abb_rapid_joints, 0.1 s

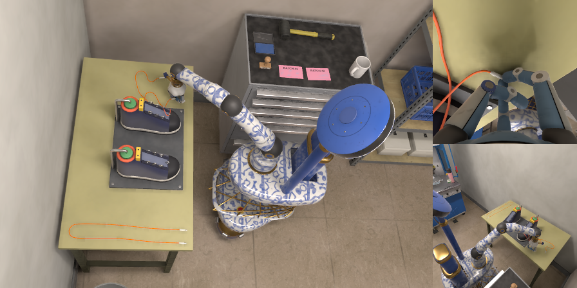R joints 12 43 -30 72 18 73 125, 529 -280 2, -7 -2 -100, -97 -24 7, 12, tips 0 28 101, 7 0 134, -7 0 134. Torso joints 346. Base. Camera 627 930 1962, -14 -44 -89, -99 -2 17
MoveAbsJ [12.4,43.2,-29.9,71.8,17.9,72.5,124.6], vmax, fine, tool0;
g_MoveTo 12.2;
Set_thumb [0.0,28.2,101.1];
Set_index [7.2,0.1,133.7];
Set_middle [-7.0,-0.1,133.7];
Set_torso [346.3];
Set_base [0.0,0.0,0.0];

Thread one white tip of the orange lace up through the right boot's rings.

g_MoveTo 10.5;
Set_thumb [0.0,28.0,100.6];
Set_index [7.2,0.6,133.7];
Set_middle [-7.0,0.4,133.7];
